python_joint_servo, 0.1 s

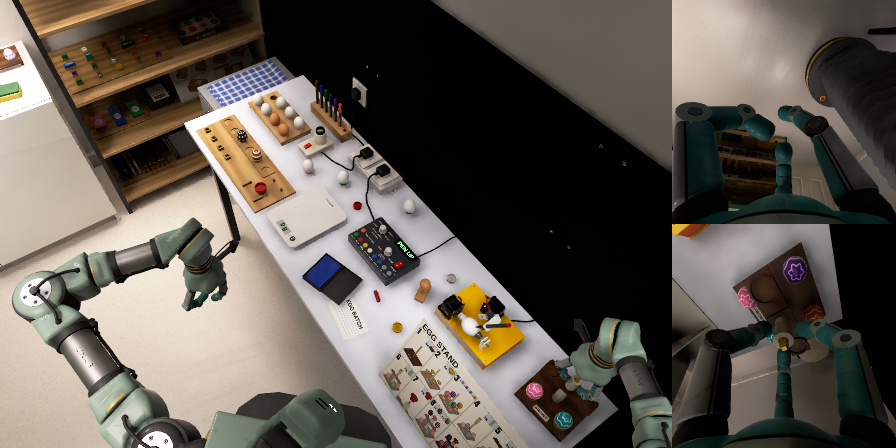R joints 106 77 -123 85 -111 87 -99, 419 -576 156, 0 -2 -100, -18 -98 2, 33, tips 0 -24 147, 21 12 146, -21 12 147. L joints 103 61 -97 119 -118 110 -68, 419 300 267, 0 0 -100, -1 -100 0, 10, tips 0 0 147, 16 -10 109, -16 -10 108. Torso joints 391. Base. Camera -91 -97 1362, 57 11 -81, 19 -98 0
right.servo_j([1.856, 1.350, -2.141, 1.478, -1.944, 1.524, -1.736])
right.gripper.move(0.033)
right.move_thumb(0.000, -0.024, 0.147)
right.move_index(0.021, 0.012, 0.146)
right.move_middle(-0.021, 0.012, 0.147)
left.servo_j([1.790, 1.058, -1.687, 2.071, -2.065, 1.924, -1.192])
left.gripper.move(0.010)
left.move_thumb(0.000, 0.000, 0.147)
left.move_index(0.016, -0.010, 0.109)
left.move_middle(-0.016, -0.010, 0.108)
torso.move(0.391)
base.move(0.000, 0.000, 0.000)

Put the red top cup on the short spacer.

right.servo_j([1.974, 1.370, -2.122, 1.594, -2.028, 1.692, -1.708])
right.move_middle(-0.020, 0.012, 0.146)
left.servo_j([1.790, 1.059, -1.687, 2.071, -2.065, 1.924, -1.192])
left.move_index(0.016, -0.010, 0.108)
left.move_middle(-0.017, -0.010, 0.108)
